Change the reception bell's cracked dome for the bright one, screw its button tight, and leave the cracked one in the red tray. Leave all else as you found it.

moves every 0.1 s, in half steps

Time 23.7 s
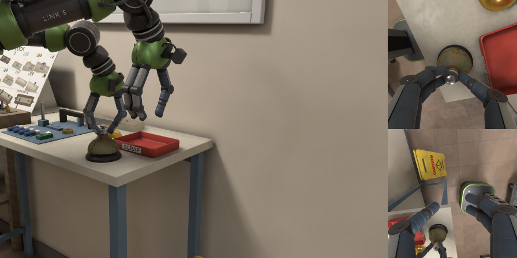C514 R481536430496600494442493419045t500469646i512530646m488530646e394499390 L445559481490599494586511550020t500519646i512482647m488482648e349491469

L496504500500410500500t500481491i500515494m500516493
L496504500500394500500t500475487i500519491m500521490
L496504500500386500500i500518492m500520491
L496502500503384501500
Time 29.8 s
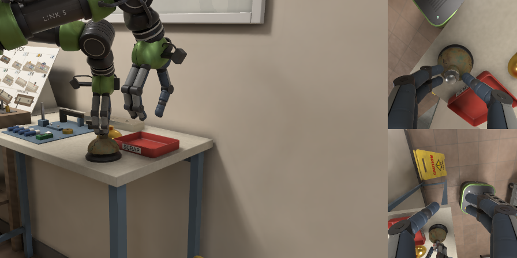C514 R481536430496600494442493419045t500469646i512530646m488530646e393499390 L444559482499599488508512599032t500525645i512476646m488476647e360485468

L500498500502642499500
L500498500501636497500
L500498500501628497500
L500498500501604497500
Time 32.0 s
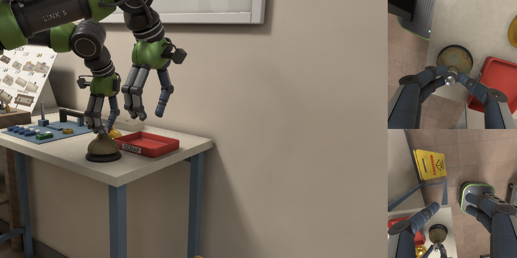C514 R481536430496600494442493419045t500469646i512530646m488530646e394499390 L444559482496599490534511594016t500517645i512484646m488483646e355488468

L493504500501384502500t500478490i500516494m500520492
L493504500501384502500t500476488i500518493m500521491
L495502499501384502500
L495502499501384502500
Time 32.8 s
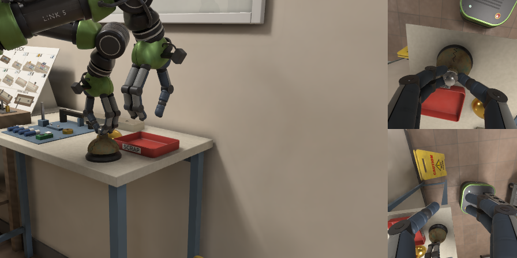C514 R481536430496600494442493419045t500469646i512530646m488530646e394499390 L444559481510599495412511545016t500516644i512484646m488483646e371477471

L496502498498382501500
L498502497498382501500
L498502497498382501500
L498502497497384499500
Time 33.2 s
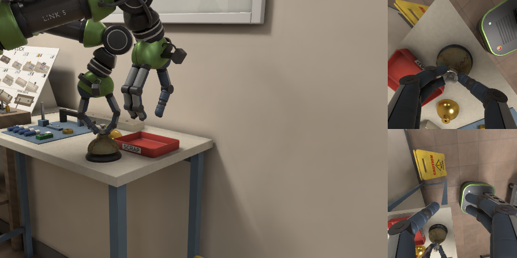C514 R481536430496600494442493419045t500469646i512530646m488530646e394499390 L444559481510599503404511475016t500516644i512484646m488483646e373475474

L498502497497384499500
L499502498499384498500
L499502498499382498500
L500502500499382498500
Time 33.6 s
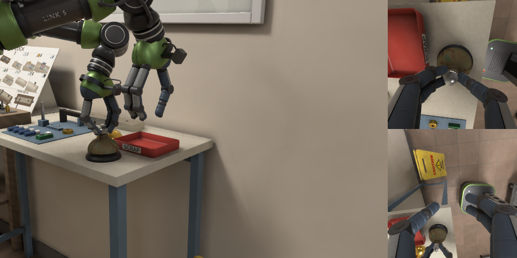C514 R481536430496600494442493419045t500469646i512530646m488530646e394499390 L444559481506599510444511418016t500516644i512484646m488483646e368479476

L500502500496382498500
L500502500498382497500
L500502500498382497500
L501502502499382498500
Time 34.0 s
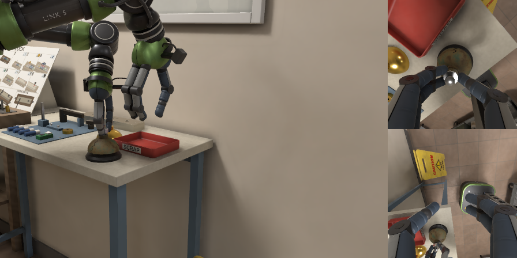C514 R481536430496600494442493419045t500469646i512530646m488530646e394499390 L444559480499599512503512401016t500516644i512484646m488483646e359485476

L499502503499382498500
L499504503499382498500
L499504503500384496500
L498504504501386497500
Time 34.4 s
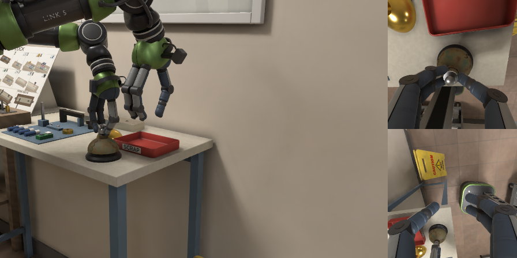C514 R481536430496600494442493419045t500469646i512530646m488530646e394499390 L445559481491599508568512428016t500516644i512484646m488483646e352489474

L498502504501400497500
L497504502501422497500
L497504502501450497500
L496504500501474497500
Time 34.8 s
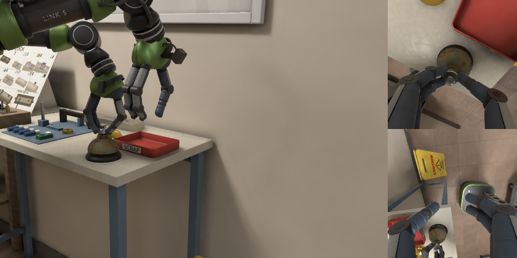C514 R481536430496600494442493419045t500469646i512530646m488530646e394499390 L445559481489599502597511480016t500516644i512484646m488483646e349491472

hold
hold
hold
L497502499500502500500t500484493i500513495m500515494
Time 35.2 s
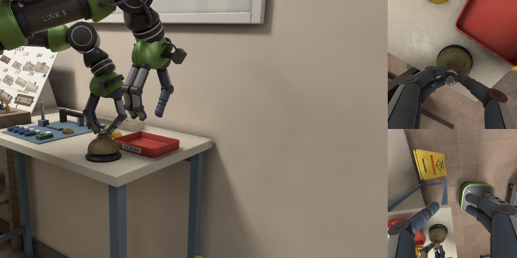C514 R481536430496600494442493419045t500469646i512530646m488530646e394499390 L445559481489599502598511484016t500516644i512484646m488483646e348491472

L497500499500508500500t500495499i500504499m500505499
L497500499500530500500t500501500i500499500m500499500
L495500499499558498500t500502500i500498500m500498500
L494500497499592498500t500503500i500497500m500497500
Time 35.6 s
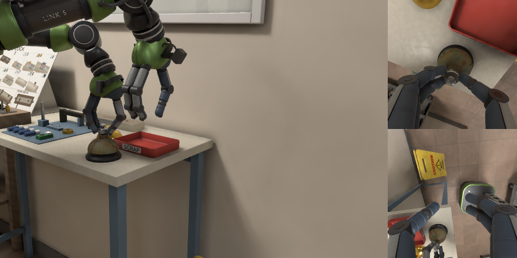C514 R481536430496600494442493419045t500469646i512530646m488530646e394499390 L445559481489599505592512462021t500520645i512482646m488482646e349491472

L494496497499618498500t500503500i500496500m500496500
L496494498499634498500t500502499
L496494498499638498500
L496496498497640499500
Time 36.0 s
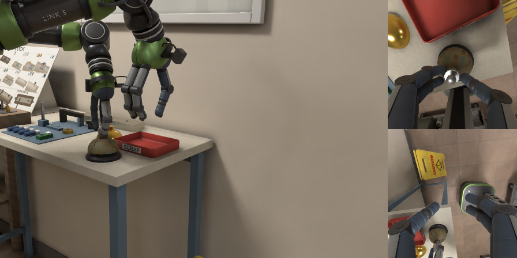C514 R481536430496600494442493419045t500469646i512530646m488530646e393499390 L444559481496599511536512407027t500522644i512478646m488478647e354488475

L495496499497640499500t500501501i500499500m500498500
L496496500498640501500t500502501i500498500
L494496501498640501500t500502501
L494496501498640501500
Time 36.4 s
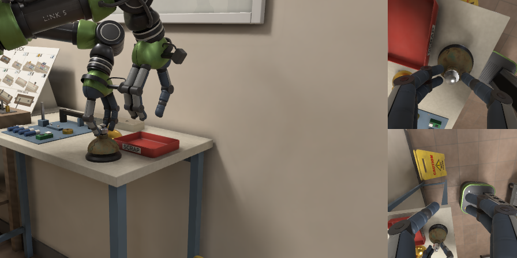C514 R481536430496600494442493419045t500469646i512530646m488530646e393499390 L444559481505599510461511408030t500524645i512477646m488477647e365481476

L491496501498640501500
L494498501500638500500
L494498501501638502500
L497498502501640502500
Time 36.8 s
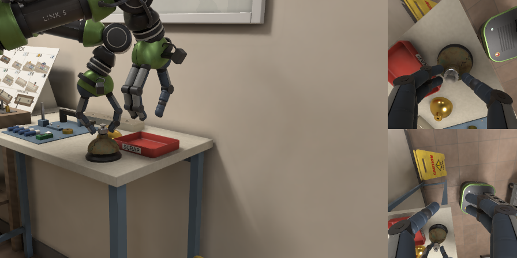C514 R481536430496600494442493419045t500469646i512530646m488530646e393499390 L443558481511599502403511481031t500524645i512476646m488476647e371476474

L497498502501640502500
L498498504500640500500
L498498504500640500500
L498498504501640502500
